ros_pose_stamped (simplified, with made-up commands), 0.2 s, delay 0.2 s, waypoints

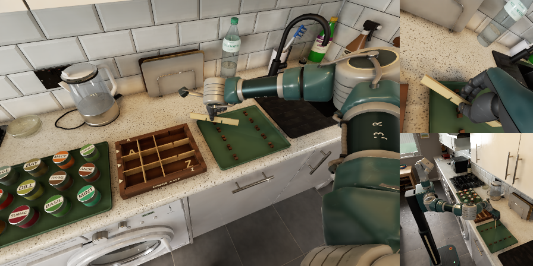R 613 -262 994, 0 1 -100, 85 -53 -1, 0, tips 15 40 124, 24 55 125, 6 56 125, -10 42 57, -22 41 52. Base. Head -20 49. Camera 128 -32 1508, 62 -22 -75, -34 -94 0
pose: {position: {x: 0.6130, y: -0.2616, z: 0.9945}, orientation: {x: -0.873, y: -0.487, z: 0.000, w: 0.003}}
gripper: {position: 0.0003}
thumb: {thumb_x: 0.0153, thumb_y: 0.0402, thumb_z: 0.1238}
index: {index_x: 0.0239, index_y: 0.0554, index_z: 0.1252}
middle: {middle_x: 0.0063, middle_y: 0.0557, middle_z: 0.1255}
ring: {ring_x: -0.0099, ring_y: 0.0424, ring_z: 0.0566}
little: {little_x: -0.0220, little_y: 0.0413, little_z: 0.0518}
base: {forward: 0.0000, left: 0.0000, turn_left: 0.000}
head: {pan: -0.350, tilt: 0.848}

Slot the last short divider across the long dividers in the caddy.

pose: {position: {x: 0.5947, y: -0.2088, z: 0.9936}, orientation: {x: -0.941, y: -0.338, z: 0.004, w: 0.005}}
gripper: {position: 0.0002}
thumb: {thumb_x: 0.0163, thumb_y: 0.0464, thumb_z: 0.1218}
index: {index_x: 0.0233, index_y: 0.0514, index_z: 0.1242}
middle: {middle_x: 0.0061, middle_y: 0.0523, middle_z: 0.1241}
ring: {ring_x: -0.0100, ring_y: 0.0426, ring_z: 0.0564}
little: {little_x: -0.0212, little_y: 0.0409, little_z: 0.0513}
base: {forward: 0.0000, left: 0.0002, turn_left: 0.000}
